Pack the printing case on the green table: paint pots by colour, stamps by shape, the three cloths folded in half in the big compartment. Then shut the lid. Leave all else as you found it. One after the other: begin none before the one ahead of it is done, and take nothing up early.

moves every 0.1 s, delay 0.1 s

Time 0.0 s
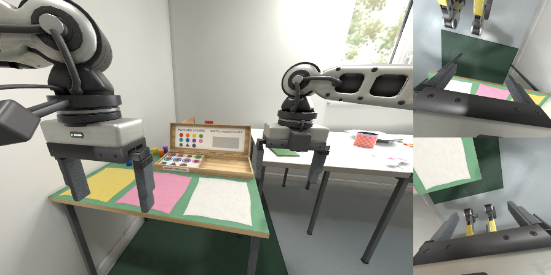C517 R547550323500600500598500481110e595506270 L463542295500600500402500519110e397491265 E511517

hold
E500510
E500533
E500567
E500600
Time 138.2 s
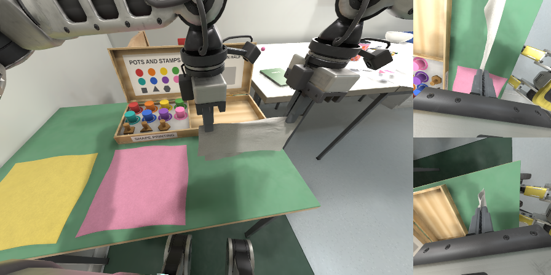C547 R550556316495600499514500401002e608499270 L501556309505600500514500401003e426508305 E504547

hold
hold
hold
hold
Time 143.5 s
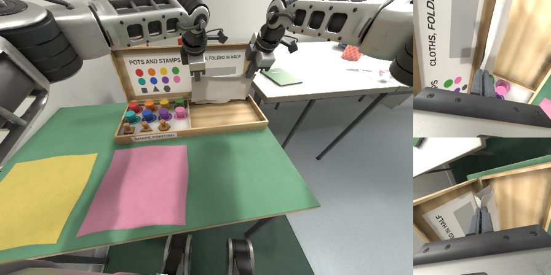C547 R541559388488589544513545412002e575512298 L491559381499589546512546412003e437514309 E504547

hold
hold
hold
hold
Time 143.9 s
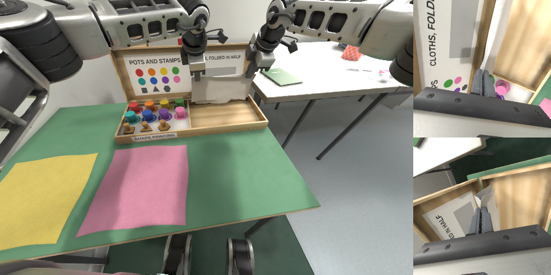C547 R541560388489589544513545412002e575512298 L491559381499589546512546412003e437514309 E504547

hold
hold
hold
R501502499 L499503499
R501504499 L499505499499500500500
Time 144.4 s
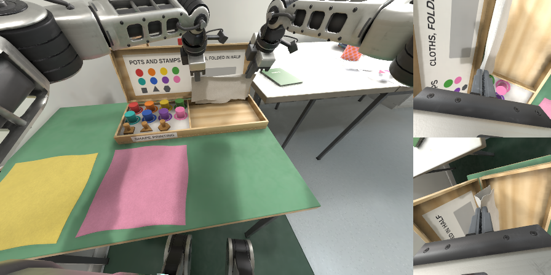C547 R541560388489589544513545412002e576512298 L491559381499589546512546412003e437515309 E504547

R501508498499501500500 L499508498
R501510497 L500510497498499500500
R501512496498500500500 L500513496498499500500
R501514494498500500500 L500515495498500500500
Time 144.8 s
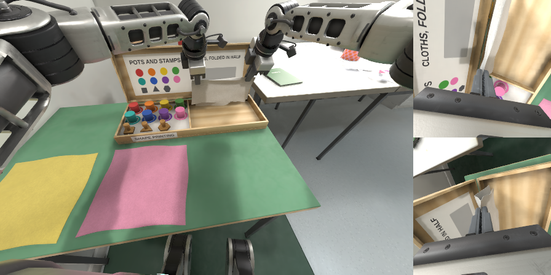C547 R541563387489589543512544411002e576513298 L491563380499590544513544411003e437516309 E504547

R501515493498500500500 L500516493498500500500
R502515492498500499500 L501515492498500499500
R503514491498500499500 L501515491498500499500
R502514491498500500500e506499498 L501514491498500500500
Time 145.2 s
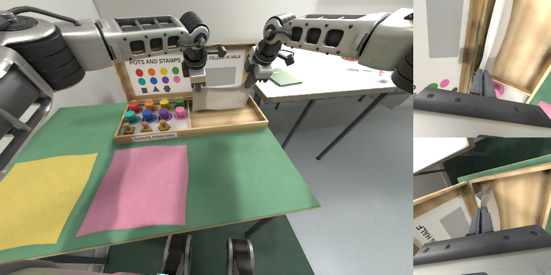C547 R541570384489591540513541410002e579515297 L492570377500591541513541410003e435519310 E504547

R502513490498500500500 L501513490498500500500
R502512489 L501513489498500500500
R502512489498500499500 L501513488
R502512489 L501512488498500500500
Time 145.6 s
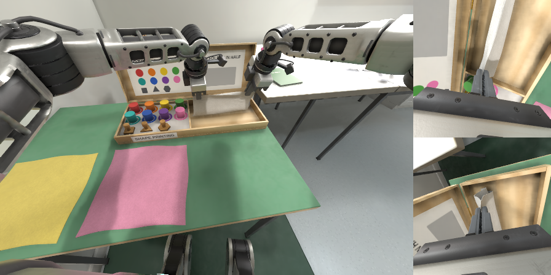C547 R542575379489592538513539409002e582515296 L492576372500592539513539409003e433521310 E504547

R502512489498501500500 L501512489
R502512489 L501512489498500500500
R502512488498500500500 L501512488
R502512488 L501512488499500500500
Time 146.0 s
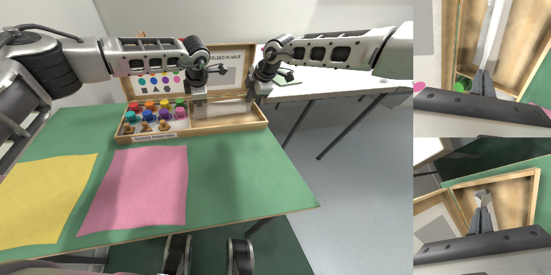C547 R542581374489593536512537408002e586515295 L493581367500593537513537408003e431523309 E504547

R502512489499500499500 L502512489498499500500
R503512489499500499500 L502512489
R503511488498500500500 L502511488499500500500e499500500
R502511488 L501511488499500500500
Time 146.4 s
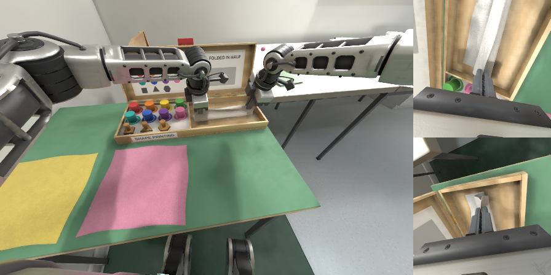C547 R543585370490593534513535407002e588516294 L494585363500594535514535407003e431524310 E504547

R502511489 L501511488
R502511489 L501512488
R502510490 L501510490
R501508492 L501508492
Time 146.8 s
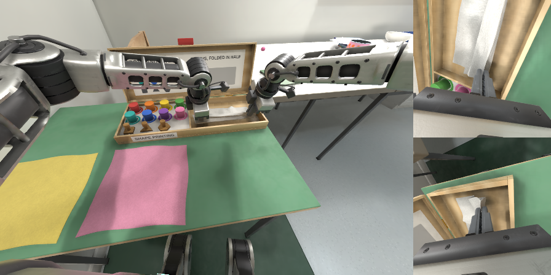C547 R544590365489594533513535407002e592517292 L494590358500594535514534407003e430525309 E504547

R501506494 L500506494
R501504496 L500504495
R501502498
hold
